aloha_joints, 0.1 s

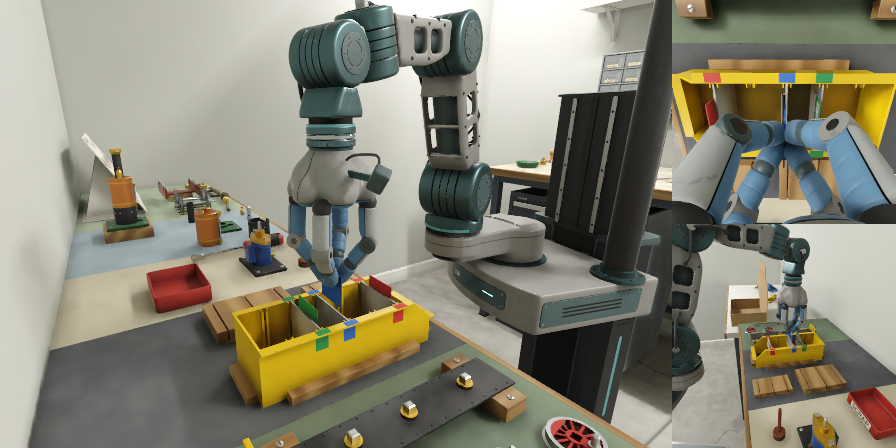R joints -9 -24 10 96 -1 74 63, 529 232 989, 0 0 -100, 88 -48 0, 2, tips 0 -10 157, 12 0 157, 0 11 156, -11 0 157. Torso joints 531. Base. Camera 644 684 1188, -25 -93 -28, -97 26 -1
[-0.163, -0.423, 0.178, 1.670, -0.012, 1.290, 1.096, 0.01, 0.000, -0.010, 0.157, 0.012, 0.000, 0.157, 0.000, 0.011, 0.156, -0.011, 0.000, 0.157, 0.531, 0.000, 0.000, 0.000]

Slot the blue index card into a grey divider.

[-0.164, -0.423, 0.191, 1.672, -0.021, 1.286, 1.092, 0.00, 0.000, 0.000, 0.152, -0.001, -0.001, 0.150, -0.001, -0.001, 0.150, 0.004, -0.001, 0.148, 0.531, 0.000, 0.000, 0.000]
